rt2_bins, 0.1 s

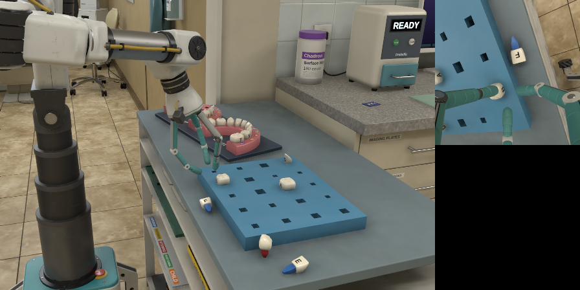R 349 -390 86, 33 0 -94, -60 77 -21, 31, tips 0 -22 199, 19 11 200, -19 11 199. Base. Camera 65 -1328 527, 29 88 -37, 95 -31 2

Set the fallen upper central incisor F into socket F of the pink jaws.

0 127 123 121 128 128 128 209 128 128 128 128 128 128 128 128 128 128 128 128
